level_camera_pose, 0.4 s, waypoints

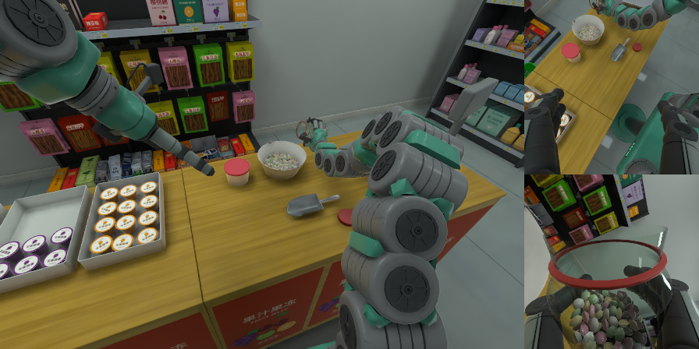R 197 524 890, -16 5 99, 32 -94 10, 44, tips 0 -36 144, 12 24 144, -12 26 145. L -147 254 346, 38 85 36, 74 -5 -67, 126, tips 0 75 145, 12 -74 147, -12 -74 147. Camera 699, 0 66 75, 100 0 0
R549631472484505599532406510044t500500500i500500500m500500500 L463564336538585536574495433126t500500500i500500500m500500500

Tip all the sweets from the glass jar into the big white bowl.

R546632472484506599501400506029t500531491i500483496m500477494
